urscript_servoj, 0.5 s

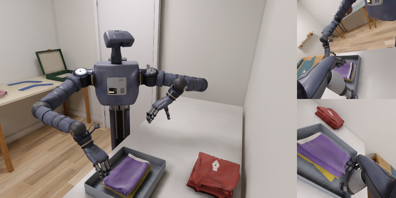R joints 67 33 -77 88 74 -52 -4, 587 -57 104, 1 2 -100, 56 83 2, 44, tips 14 18 124, 21 77 125, 4 77 125, -13 77 122, -28 79 109. L joints 67 75 -55 122 115 -75 -39, 389 236 262, -1 0 -100, -11 99 0, 96, tips 15 10 124, 21 -104 125, 4 -104 125, -13 -105 122, -28 -102 103. Torso joints 711. Base. Camera 1320 73 742, -93 10 -36, 10 99 2
servoj([1.1740, 0.5842, -1.3393, 1.5415, 1.2886, -0.8998, -0.0758]) # right
rq_move(138) # right
set_thumb([0.014, 0.018, 0.124]) # right
set_index([0.021, 0.077, 0.125]) # right
set_middle([0.004, 0.077, 0.125]) # right
set_ring([-0.013, 0.077, 0.122]) # right
set_little([-0.028, 0.079, 0.109]) # right
servoj([1.1632, 1.3170, -0.9562, 2.1274, 2.0063, -1.3008, -0.6800]) # left
rq_move(0) # left
set_thumb([0.015, 0.010, 0.124]) # left
set_index([0.021, -0.104, 0.125]) # left
set_middle([0.004, -0.104, 0.125]) # left
set_ring([-0.013, -0.105, 0.122]) # left
set_little([-0.028, -0.102, 0.103]) # left
set_torso([0.711])
set_base([0.000, 0.000, 0.0000])

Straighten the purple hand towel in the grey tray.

servoj([1.2118, 0.6249, -1.3360, 1.6084, 1.2842, -0.8820, -0.0071]) # right
rq_move(125) # right
set_thumb([0.015, 0.015, 0.124]) # right
set_index([0.021, 0.079, 0.125]) # right
set_middle([0.004, 0.079, 0.125]) # right
set_ring([-0.013, 0.079, 0.121]) # right
set_little([-0.028, 0.082, 0.109]) # right
servoj([1.1645, 1.3173, -0.9554, 2.1278, 2.0072, -1.3020, -0.6792]) # left
set_thumb([0.015, 0.010, 0.123]) # left
set_middle([0.004, -0.105, 0.125]) # left
set_ring([-0.012, -0.104, 0.121]) # left
set_little([-0.028, -0.103, 0.104]) # left
set_base([0.000, 0.000, 0.0001])
